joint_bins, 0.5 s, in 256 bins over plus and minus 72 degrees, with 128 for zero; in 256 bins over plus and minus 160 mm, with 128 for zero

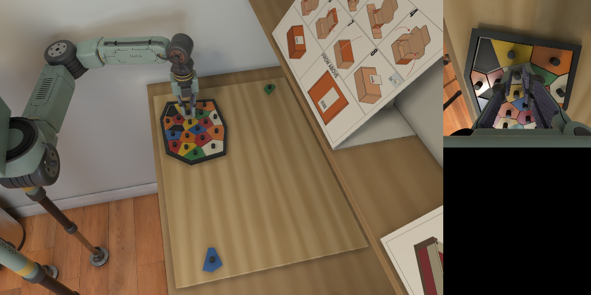R joints -77 96 80 103 -98 -98 68, 673 206 44, 0 -1 -100, 100 -10 0, 19. Torso joints 595. Base. Camera 542 -578 859, 19 58 -80, 95 -31 0

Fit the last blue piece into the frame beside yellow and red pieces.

131 135 125 134 120 128 97 55 128 128 128 128
